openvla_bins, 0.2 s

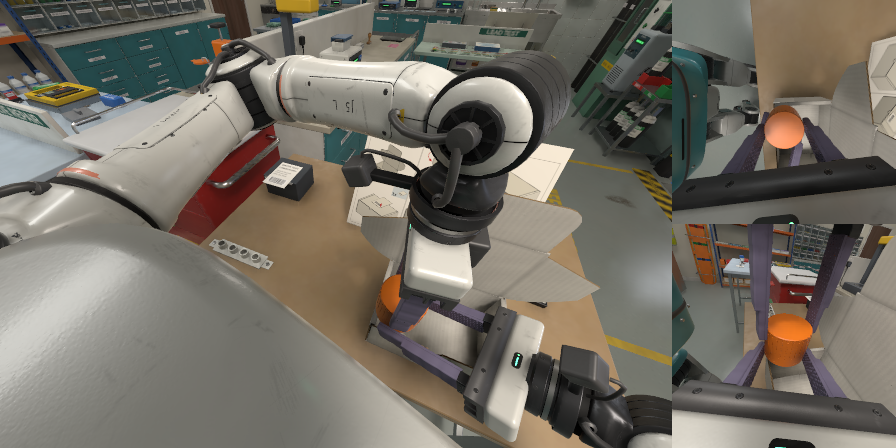R 104 144 373, -69 -18 70, 66 -56 50, 69. L 98 106 336, 0 67 74, 29 -71 64, 69. Base. Head 37 48. Camera 506, 0 -67 -74

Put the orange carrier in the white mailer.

128 128 128 128 128 128 175 128 128 128 128 128 128 119 128 128 128 128 128
